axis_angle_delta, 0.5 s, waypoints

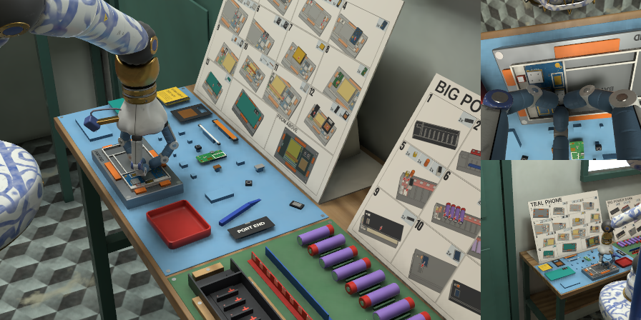R 406 -67 33, 0 0 -100, 61 79 0, 9, tips 0 -12 132, 11 6 132, -11 7 133. Base. Camera 40 -1073 717, 42 74 -53, 87 -49 0

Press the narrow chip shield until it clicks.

position: -0.1 0.0 -1.3; rotation: 0.01 -0.01 -1.00 1.4; gripper: 0.0; thumb: 0.0 0.6 -0.4; index: -0.9 -0.5 -0.6; middle: 0.9 -0.5 -0.6
